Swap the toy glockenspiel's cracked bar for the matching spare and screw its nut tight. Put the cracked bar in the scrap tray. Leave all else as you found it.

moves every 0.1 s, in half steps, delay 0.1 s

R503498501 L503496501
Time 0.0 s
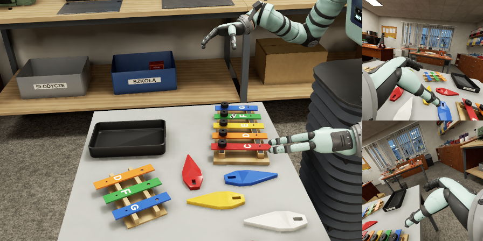C531 R527607537466540415407501538081t513490603i518589604m503590605e619623602 L550609404436549560576529558081t513510603i518411604m503411605e669598382

Rm500499500
Ri498500500m500484499
Ri496500500m500463488
Ri496500500m501453468
Ri497500500m502465463
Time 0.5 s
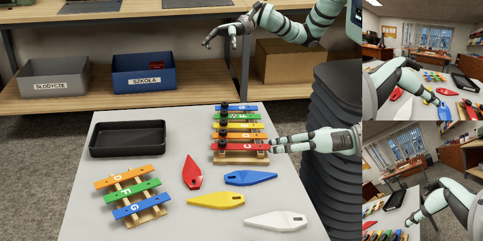C531 R527607537466540415407501538073t513490603i515589604m503561599e619623602 L550609404436549560576529558081t513510603i518411604m503411605e669598382

hold
hold
Rm500499494
Rm500500496
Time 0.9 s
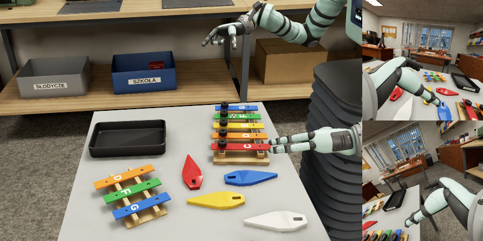C531 R527607537466540415407501538060t513489603i513589604m505536567e619623602 L550609404436549560576529558081t513510603i518411604m503411605e669598382

R503494501 L503494501
Re491508504 Le499506498
R501494502m500500499e485518505 Le498512496
Re477524508 L501496502e498516492
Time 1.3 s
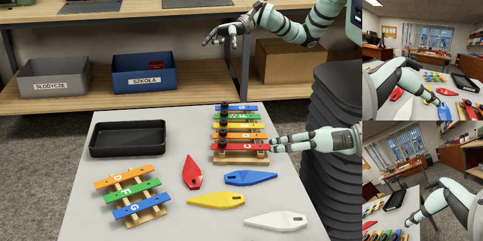C531 R528607537466540415407501538061t513489603i513589604m505536563e618624603 L551609404436549560576529558081t513510603i518411604m503411605e669598382

Re474526510 Le498514492
Re471528509 Le498516492
R503494501e470528512 Le498516492
R504496500e472524511 L503496501e497514493
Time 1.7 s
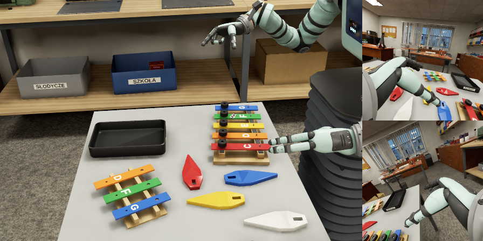C531 R527607537466540415407501538061t513489603i513589604m505536562e613630604 L550609404436549560576528558081t513510603i518411604m503411605e668602380

R503498501e479518507 Le497510495
Re486510504 L501498502
L503498501
hold
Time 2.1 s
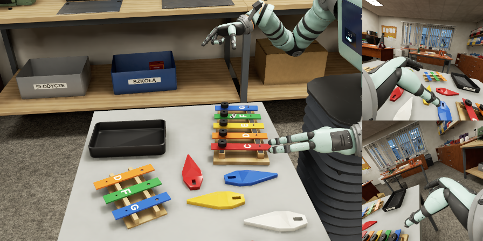C531 R527607537466540415407501538061t513489603i513589604m505536562e608634606 L550609404436549560576529558081t513510603i518411604m503411605e668604379

hold
hold
hold
R502496479500494500500t500501500i500499500
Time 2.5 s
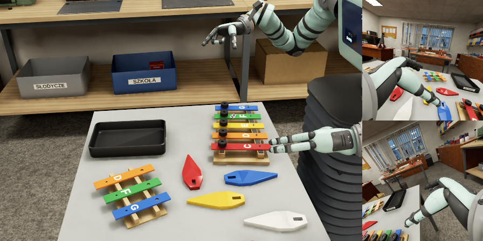C531 R527607537466540415407501538061t513489603i513589604m505536562e608634606 L550609404436549560576529558081t513510603i518411604m503411605e668604379

R502494453502484499500t500509503i500491503m500500499
R504494421504474498500t500502500i500496501m500501500
R506492394505466497500t500505501i500495501m500500501
R514492377509458496500t500508502i500493502m501500500
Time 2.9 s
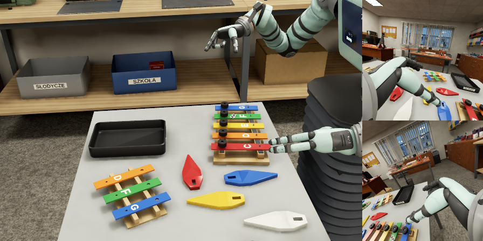C531 R528606523478542412403501524053t513494604i513582606m505537562e600633603 L550609404436549560576529558081t513510603i518411604m503411605e668604379

R521494369514454498500t500524502i500481501m500500497
R530500369522454499500t500503499i500502498m499500500
R540508372531452501500t500500498i500502498m500500501e400464425 L503496501
R544524381545452506500t500500498i500501498
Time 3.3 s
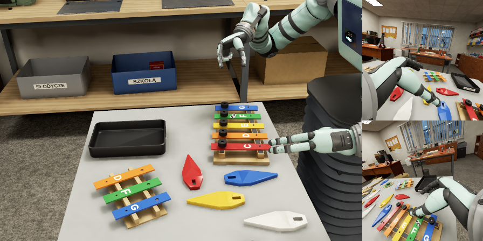C531 R534607495509554417400502491035t513507606i513573607m505537561e578628592 L550609404436549560576529558081t513510603i518411604m503411605e668604379

R541538393558454511500t500507499i500492499
R518548430571464516500t500510500i500490500
R491548471577474524500t500511499i500489499m500500499
R458532510573488530500t502527494i503475494m500500497
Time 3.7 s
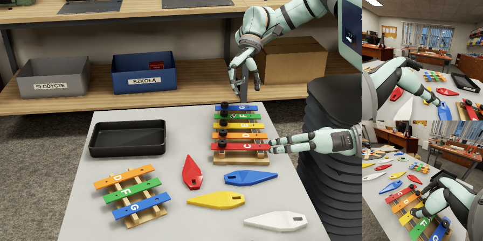C531 R541616477523583449407504465029t513511604i513567605m506537562e558615574 L550609404436549560576529558081t513510603i518411604m503411605e668604379

R437514535565500532500t500501500i500499500m499500500
R445500538547504527500i499507501m500500501
R462496528528504518500m500500502
R481496515513502509500
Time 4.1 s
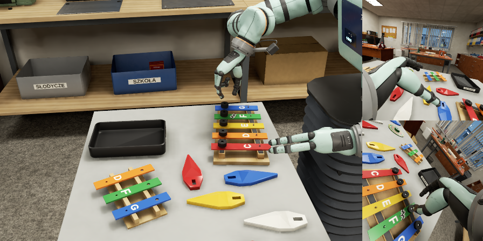C531 R528622484502600496407501463018t513518604i513561605m505537562e548599566 L550609404436549560576529558081t513510603i518411604m503411605e668604379

hold
hold
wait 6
R503496503
R504494505
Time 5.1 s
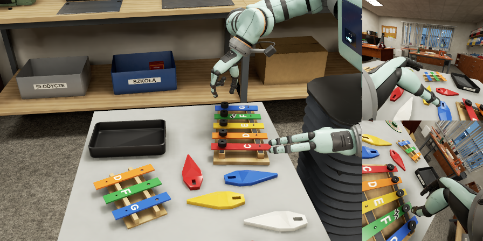C531 R526621485500600500407500463023t513515604i513564605m505537562e548597566 L550609404436549560576529558081t513510603i518411604m503411605e668604379

hold
hold
hold
R503518503500512500500e505516491
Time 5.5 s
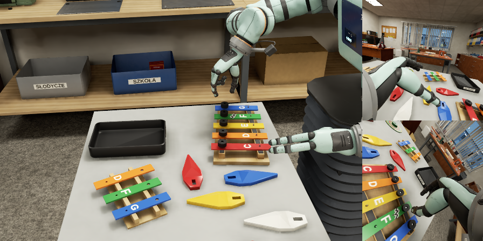C531 R527621485500600500407500463023t513515604i513564605m505537562e548597566 L550609404436549560576529558081t513510603i518411604m503411605e668604379

R504538505500524500500t500501500i500499500
R503554507500530500500t500507499i500494499m500500499
R503560507502528499500t500503500i500499500m499500500
R504552505502518499500t500508499i500493499m500500499
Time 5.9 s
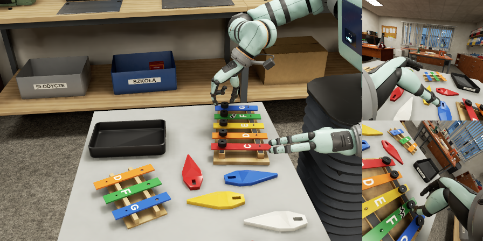C531 R527631486500600500402500480018t513518604i513561605m505537562e549601564 L550609404436549560576529558081t513510603i518411604m503411605e668604379

R502534504t502522494i503480494m500500498
R502516504t500504500i500497500m501500500
Rt500493501i499507502m500500501
R501502502t500492501i498508502
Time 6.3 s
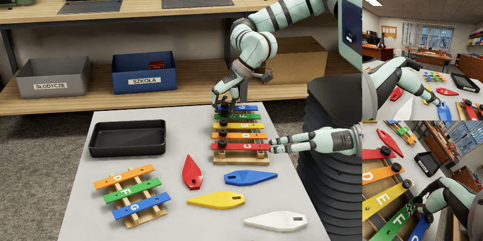C531 R527637486500600501401501485010t513524604i514556604m505537561e551605564 L550609404436549560576529558081t513510603i518411604m503411605e668604379

Rt500493501
Rt500498500i500501500
hold
Rt500501500
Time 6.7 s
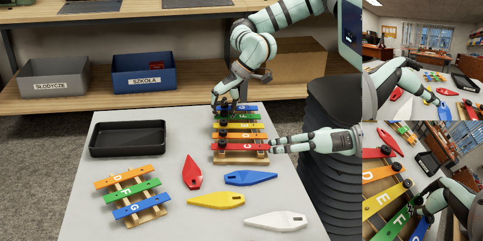C531 R527638486501600501401501485019t513517604i513561606m505537562e551606564 L550609404436549560576529558081t513510603i518411604m503411605e668604379

hold
Rt500503500i500497500
R500496500498500501500t500508500i500492500
Rt500502500i500498500
R503496501t500507499i500494499m500500499
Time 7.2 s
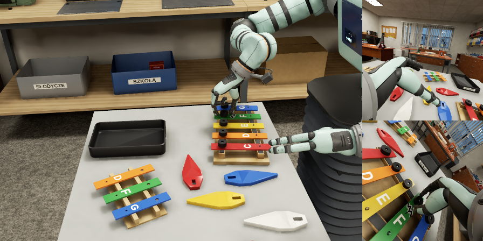C531 R527638486500600500401500485014t513520604i513558606m505537562e551606564 L550609404436549560576529558081t513510603i518411604m503411605e668604379

R503496501498496501500t501510497i501491497m500500497
R503498501498484501500t501512497i501489497
R501498502500468500500t501512497i501490497m500500497
R501498502500446500500m500500497
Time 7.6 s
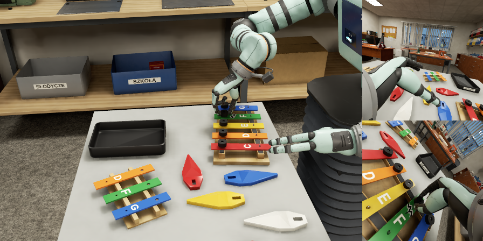C531 R527638486500600499402500480009t513524604i513553605m505537560e551606565 L550609404436549560576529558081t513510603i518411604m503411605e668604379

R501498502500428500500
R501498502500408500500m500500497
R503498501500392500500
R503498501498388501500
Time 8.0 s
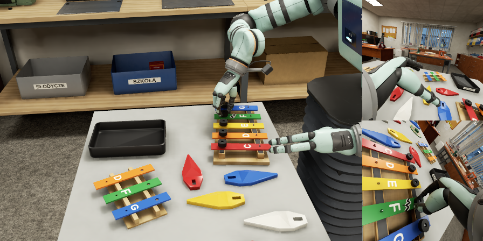C531 R527638486500600501426501433008t513524604i513553604m505537557e552604575 L550609404436549560576529558081t513510603i518411604m503411605e668604379

R501498502498386501500m500500498
R500498500500386500500e490494474
R500498500499386498500
R502498499499384498500t499511497m500501499
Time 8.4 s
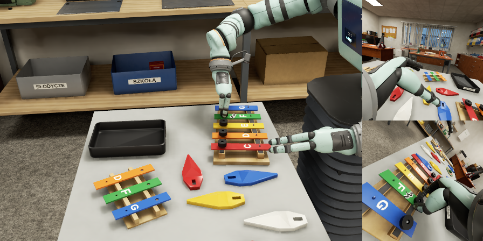C531 R527638486499600501492501400008t514524604i513553604m505537554e551600576 L550609404436549560576529558081t513510603i518411604m503411605e668604379

R503498501499384498500
R504498500500384500500
R504498500500392500500t498509498i501493498
R504496500500434500500t499503499i500498499
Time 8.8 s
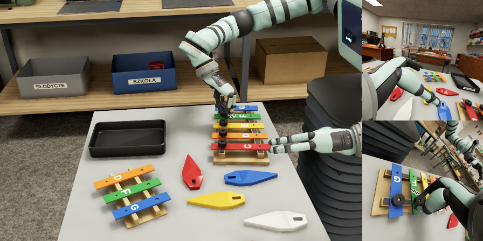C531 R527638486500600499578500438009t515524604i513553604m505538553e547596559 L550609404436549560576529558081t513510603i518411604m503411605e668604379

R504496500503476501500t500499500i500501500
R503498501t500499500i500501500
R503498501500500500500t500499500i500502500
Rt500498500i500503500
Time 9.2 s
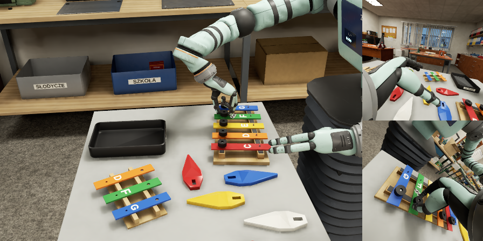C531 R527638486500600500593500463011t515522604i513554604m505538553e547593550 L550609404436549560576529558081t513510603i518411604m503411605e668604379

Rt500497500i500503500
Rt499497500
R502496504500502500500i500502500m500499502
R501496502500538500500t499499500i500502501m500499505
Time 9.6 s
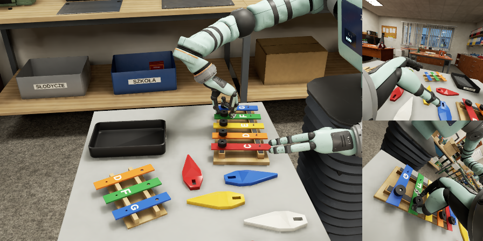C531 R527638486500600499593500463015t515519604i513557604m505538553e547593550 L550609404436549560576529558081t513510603i518411604m503411605e668604379

R501498502500586500500t499499500i500502501
R499498503500610500500i500502501m500500505
R499496503500614500500t499500500i500501500m500500505
R501496502498616501500t499500500m500500502
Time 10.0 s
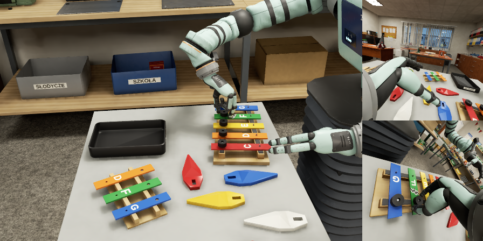C531 R527638485500600500569501428017t514518604i513560605m505537558e548598564 L550609404436549560576529558081t513510603i518411604m503411605e668604379

R503498501498616501500m500500502e518510564
R503498501497614499500
R503498501497614499500
R501496502498614501500m500500501e502512490
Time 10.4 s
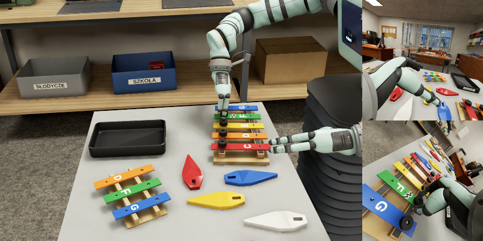C531 R527638486500600501479501402018t513518604i513560605m505536561e551599578 L550609404436548560576529558081t513510603i518411604m503411605e668604379

R501496502498616501500
R499496503498616501500
R499496503501612502500t500502500i500498500
R501496502501576502500t500505500i500495500
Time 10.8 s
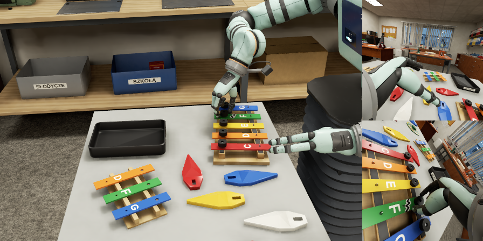C531 R527638486501600499411500454018t513518604i513560605m505536562e550602572 L550609404436549560576529558081t513510603i518411604m503411605e668604379

hold
Rt500505500i500495500
R502496504500496500500t500499500i500495500
R501498502500460500500t500501500
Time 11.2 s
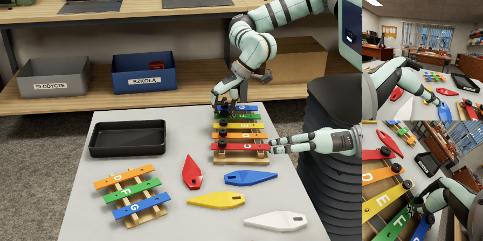C531 R527638486500600499401500485012t513521605i513556605m505536562e550602565 L550609404436549560576529558081t513510603i518411604m503411605e668604379

R502500499502414499500t500505499i501497499m500500499
R503500501500390500500t500510498i501493498m500500497
R503498503498384501500t500509498
R502496504498384501500t500509498i501492498m500500497
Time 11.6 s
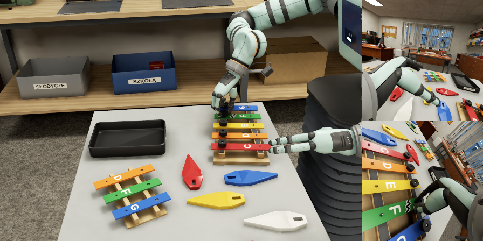C531 R527638485501600501422501437009t513523605i513553605m506536561e551601574 L550609404436549560576529558081t513510603i518411604m503411605e668604379

R501496502498384501500m500500497
R498496501498384501500
R498496501498386501500m500500497e487502453
R501496502499386498500
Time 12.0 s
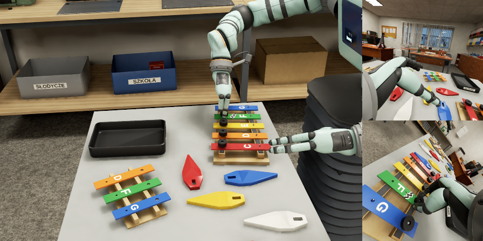C531 R527638486500600501488501401009t514524604i513553605m506537558e550597577 L550609404436549560576529558081t513510603i518411604m503411605e668604379

R501496502499384498500
R502496499498384501500t498508498m500500498
R503496501498386501500t498506498i501494498
R503494501500422500500t499503499i500497499m500500499
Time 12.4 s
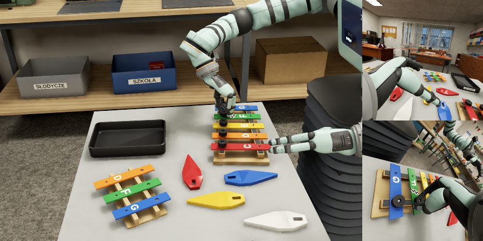C531 R527638486500600500575500434009t515524605i513553605m506537555e547595560 L550609404436549560576529558081t513510603i518411604m503411605e668604379

R502496499500474500500t500499500i500501500m500500501
R503496501500534500500t500499500
R501494502500584500500t499498500i500502500
R501494502500606500500i500503500
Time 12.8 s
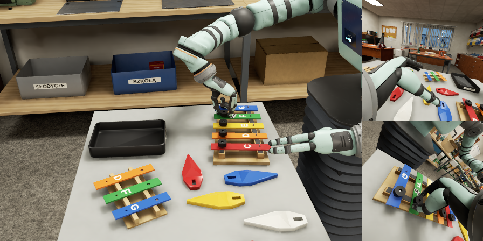C531 R527638485500600500588500452011t515522605i513554605m506537555e546594554 L550609404436549560576529558081t513510603i518411604m503411605e668604379

R501496502500614500500t500496500i500505500m500500501
R501498502498616501500t499496500i500505500m500500504
R501498502497616499500t499497500m500500505
R503496501497614499500t499499500m500500505e511498543
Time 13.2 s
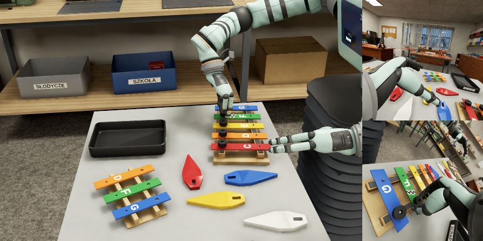C531 R527638486499600501522501403017t514518605i513559605m506537557e549597574 L550609404436548560576529558081t513510603i518411604m503411605e668604379

R503496501498614501500t499500500
R501498502498614501500
R499498503498616501500m500500501
R499496503500616500500
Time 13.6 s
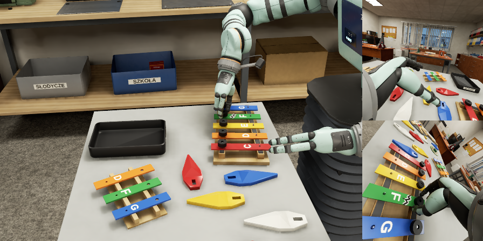C531 R527638486500600500440501420019t513517605i513561605m506536561e550597578 L550609404436549560576529558081t513510603i518411604m503411605e668604379

R501496502500612500500t499502500i499498500
R501496502501576502500t500508500i500495500
R501496502502530504500t500508500i500495500
Rt500505500i500494500
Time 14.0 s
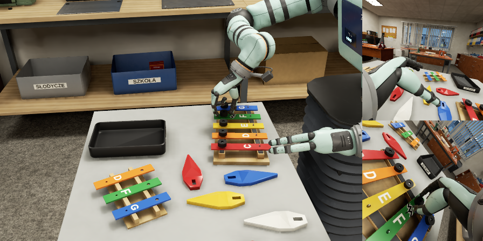C531 R527638486501600499401500483015t513520605i513559605m506536562e548598566 L550609404436549560576529558081t513510603i518411604m503411605e668604379

R502498504502496499500t500499500i500494500
R501498502502458499500t500502499i500498499
R501500502500414500500t500507498i501495498m500500499
R502498504500390500500t500509498i501493498m500500497
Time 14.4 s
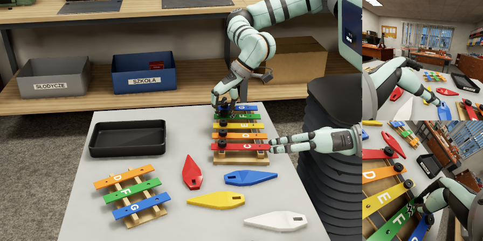C531 R527638486500600500404500473010t513522605i513554606m506536562e548598567 L550609404436548560576529558081t513510603i518411604m503411605e668604379

R503496503498384501500
R501498502498384501500i501493498m500500497
R501498502498384501500m500500497
R500496500498386501500e495500480
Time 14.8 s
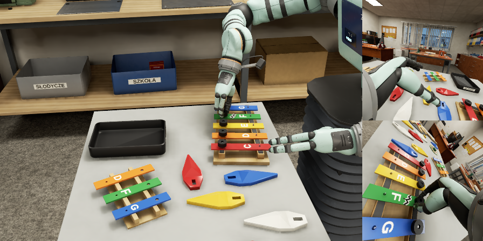C531 R527638486500600501457501410008t514524604i513554605m506537559e550596579 L550609404436549560576529558081t513510603i518411604m503411605e668604379

R500496500497386499500m500500497
R501496502499384498500
R502496499498384501500
R502496499497384499500m500500498
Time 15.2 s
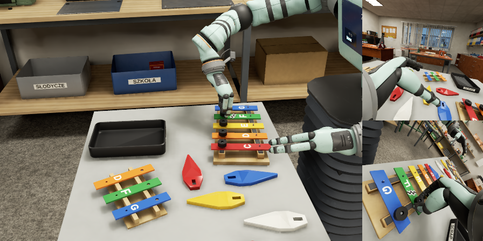C531 R527638486500600501541501409008t514524604i513554605m506537556e548595570 L550609404436549560576529558081t513510603i518411604m503411605e668604379

R503496501499388498500t498506498i501494498
R502496499500424500500t499503499i500498499m500500499
R502496499501470502500t500499500i500501500m500500501
hold
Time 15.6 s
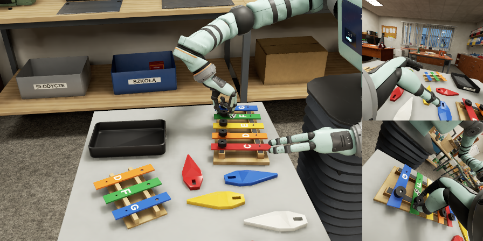C531 R527638486500600499590500457009t515524604i513554605m506537554e546591551 L550609404436549560576529558081t513510603i518411604m503411605e668604379

Rt499498500i500502500
Rt499498500i500502500
Rt499496500i500504500
hold
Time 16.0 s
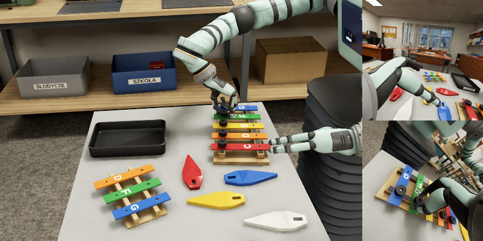C531 R527638486500600500593500463012t515521604i513556605m506537555e546591550 L550609404436549560576529558081t513510603i518411604m503411605e668604379

R503496503500534500500m500500503
R501496502500580500500t499499500i500502500m500500505
R500496504498606501500m499500505
R500496504497614499500m499500504
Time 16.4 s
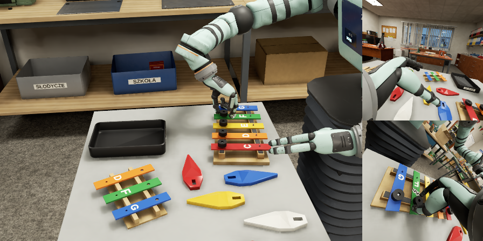C531 R527638485499600501579501438017t514518605i513559605m506536558e546593558 L550609404436548560576529558081t513510603i518411604m503411605e668604379

R499496503497616499500
R501496502498616501500t499500500m500500502
R503496501498616501500
R503498501497614499500e504498518
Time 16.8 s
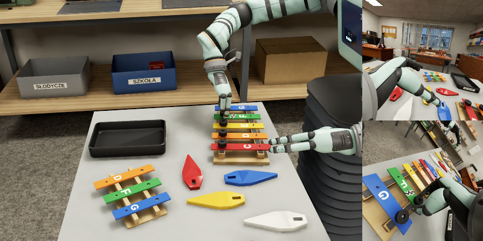C531 R527638486499600501503501400018t513518605i513561605m505536561e549594577 L550609404436548560576529558081t513510603i518411604m503411605e668604379

R503498501497616499500
R501496502498616501500
R498496501498616501500
R499496503498614501500t500501500
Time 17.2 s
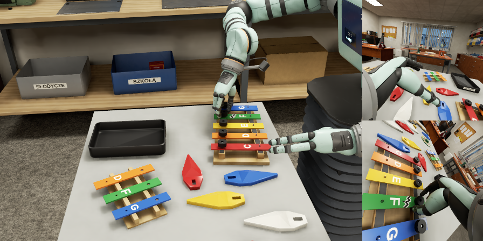C531 R527638486501600500425501433018t513518605i513561605m505536562e548594576 L550609404436549560576529558081t513510603i518411604m503411605e668604379

R501496502501580502500t500505500i500495500
R501496502503534503500t500505500i500490500
R502496504503506501500t500505500
R502496504500498500500t500499500i500496500
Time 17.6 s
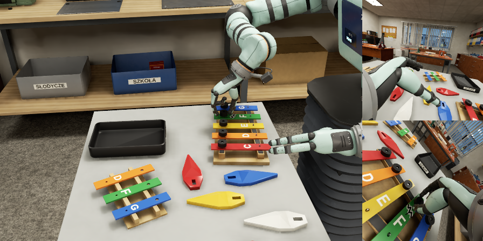C531 R527638485500600499401500484014t513521605i513558605m505536562e547594565 L550609404436549560576529558081t513510603i518411604m503411605e668604379

R501498502500464500500t500502499
R503500501500418500500t500507498i501495498m500500499
R503500503500392500500t500509498i501493498m500500497
R503498503500384500500
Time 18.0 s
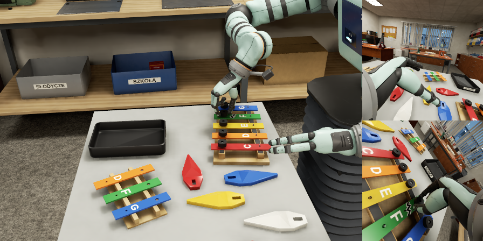C531 R527638486500600500410500457010t513522604i513553605m505536562e548595571 L550609404436548560576529558081t513510603i518411604m503411605e668604379

R503496501498384501500i501492498m500500497
R501496502498384501500m500500497
R501496502498386501500
R500496500497386499500
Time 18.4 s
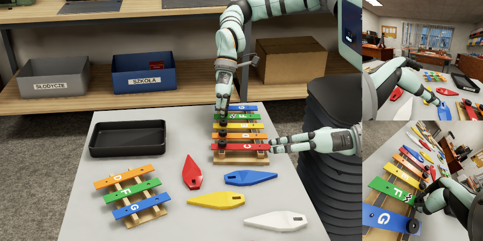C531 R527638486500600501465501407008t513524604i513554605m505537559e549592579 L550609404436549560576529558081t513510603i518411604m503411605e668604379

R500496500499384498500m500500497
R501496502499384498500
R503496501497384499500
R503496501498386501500t499506499i501493498m500500498
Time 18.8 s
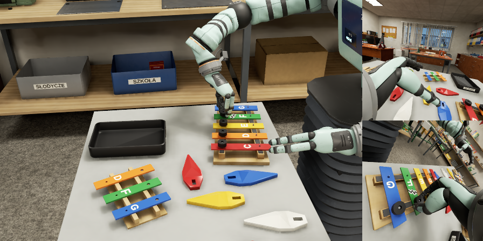C531 R527638486500600501548501412009t514524604i513553605m505537556e546592566 L550609404436549560576529558081t513510603i518411604m503411605e668604379

R503496501500418500500t499503499i500497499m500500499
Rt500499500i500501500m500500501
R503496501500526500500i500501500
R501496502501580502500t499499500i500502500
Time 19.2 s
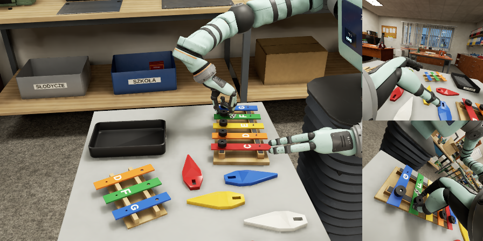C531 R527638486500600500593500462010t514523604i513554605m505537554e546590551 L550609404436549560576529558081t513510603i518411604m503411605e668604379

R501496502500606500500t499498500i500502500
R501496502498614501500t500496500i500504500
R501496502498616501500i500504500
R503496501497616499500t500498500m500500502
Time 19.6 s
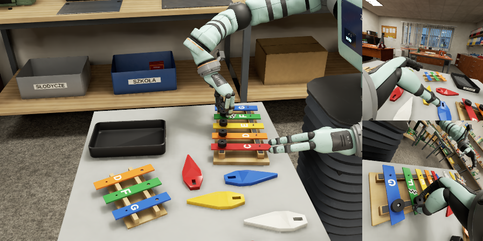C531 R527638486499600501545501411014t514520604i513557605m505537555e547593569 L550609404436549560576529558081t513510603i518411604m503411605e668604379

R503496501497614499500i500502500m500500504
R503496501498614501500t499500500m500500505e503494516
R501498502498614501500m500500505
R499498503498616501500t499500500m500500502
